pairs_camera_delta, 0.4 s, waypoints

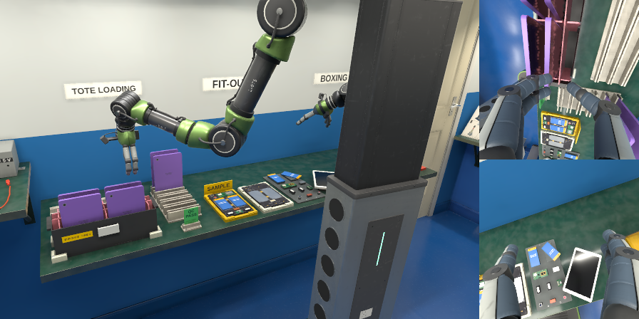R 350 -174 1611, -23 47 85, 96 -1 27, 126, tips 0 -75 146, 12 74 147, -12 74 147. L -383 33 1188, 4 97 23, -47 -18 87, 23, tips 0 21 145, 12 -19 147, -12 -20 147. Base. Camera 1542, 3 -93 -37

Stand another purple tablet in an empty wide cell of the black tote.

R: position x=+0 y=+0 z=+0 | L: position x=+53 y=-52 z=+150 rotation rx=+0.1 ry=+0.0 rz=+0.0 grip=+1 thumb thumb_x=+0 thumb_y=+0 thumb_z=+0 index index_x=+0 index_y=+0 index_z=+0 middle middle_x=+0 middle_y=+0 middle_z=+0 | base forward=+0 left=+0 turn_left=+0.0
